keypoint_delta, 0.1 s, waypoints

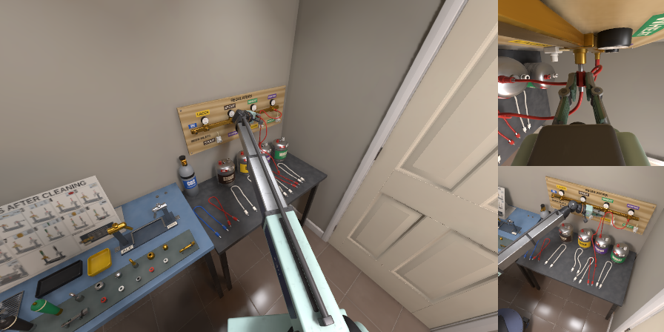R 60 442 1113, 51 30 81, 25 -95 19, 14. Head -4 38. Camera 865, 0 62 79, 100 0 0

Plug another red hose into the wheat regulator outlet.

R492500509503488504496515498 E499500
